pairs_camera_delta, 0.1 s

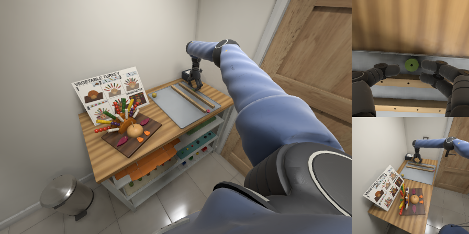R 163 -268 1188, 1 72 70, 60 55 -58, 41, tips 0 -32 159, 15 31 160, -15 31 160. Base. Camera 666, 0 -72 -70

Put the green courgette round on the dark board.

position x=+0 y=+4 z=+3 grip=+1 thumb thumb_x=+0 thumb_y=+0 thumb_z=+0 index index_x=+0 index_y=+0 index_z=+0 middle middle_x=+0 middle_y=+0 middle_z=+0 | base forward=+0 left=+0 turn_left=+0.0
